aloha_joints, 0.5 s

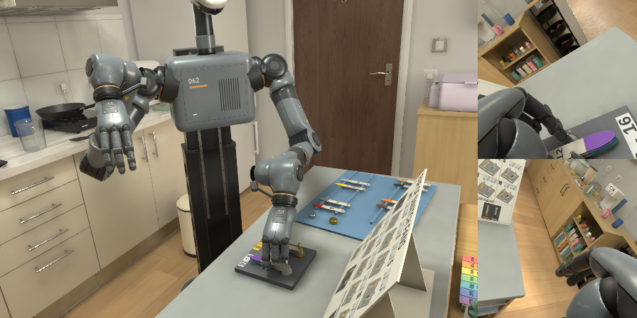R joints 19 38 9 138 41 -114 28, 480 -301 324, 0 1 -100, 100 0 0, 96, tips 17 -13 122, 29 106 123, 6 107 125, -18 107 121. L joints 28 16 -39 89 23 -62 15, 607 3 40, 0 -4 -100, -84 54 -2, 13, tips 17 -25 124, 25 -67 125, 6 -44 71, -13 -40 64. Torso joints 707. Base. Camera 1334 -260 596, -91 24 -34, 28 96 -7
[0.494, 0.281, -0.679, 1.557, 0.400, -1.081, 0.260, 0.14, 0.017, -0.025, 0.124, 0.025, -0.067, 0.125, 0.006, -0.044, 0.071, -0.013, -0.040, 0.064, 0.334, 0.669, 0.154, 2.401, 0.715, -1.998, 0.497, 1.00, 0.017, -0.013, 0.122, 0.029, 0.106, 0.123, 0.006, 0.107, 0.125, -0.018, 0.107, 0.121, 0.707, 0.000, 0.000, 0.000]

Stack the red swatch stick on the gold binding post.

[0.495, 0.296, -0.663, 1.611, 0.411, -1.129, 0.265, 0.15, 0.017, -0.025, 0.124, 0.025, -0.068, 0.125, 0.006, -0.044, 0.074, -0.013, -0.040, 0.066, 0.334, 0.669, 0.154, 2.403, 0.715, -1.999, 0.497, 1.00, 0.017, -0.013, 0.122, 0.029, 0.106, 0.124, 0.006, 0.107, 0.125, -0.018, 0.107, 0.121, 0.707, 0.000, 0.000, 0.000]
